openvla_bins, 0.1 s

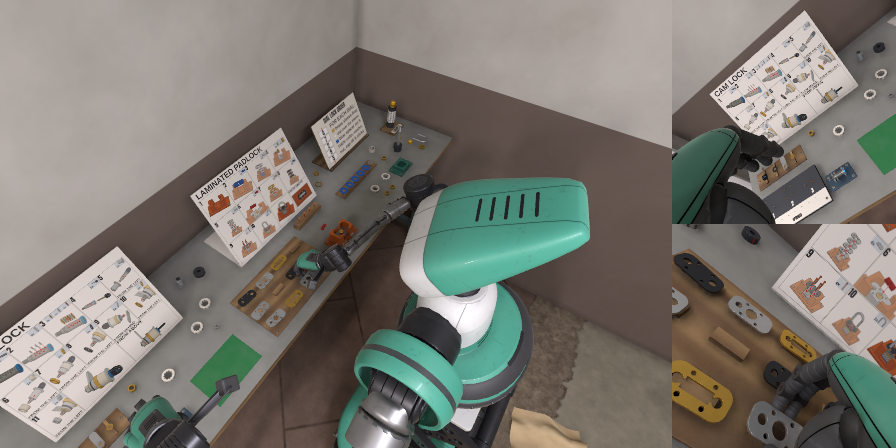R -92 176 1274, -3 61 79, -82 -46 33, 27, tips 15 25 124, 23 67 125, 7 67 125, -10 40 61, -21 40 55. L -274 355 675, 0 64 77, 82 44 -37, 96, tips 15 12 123, 21 -106 124, 4 -106 125, -13 -107 122, -28 -104 102. Base. Camera 1127, 0 -64 -77

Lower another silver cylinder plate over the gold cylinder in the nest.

132 116 125 128 128 128 33 128 128 128 128 128 128 128 128 128 128 128 128 128 128 127 128 128 128 128 128 128 255 128 128 128 128 128 128 128 128 128 128 128 128 128 128 128 128 128 128
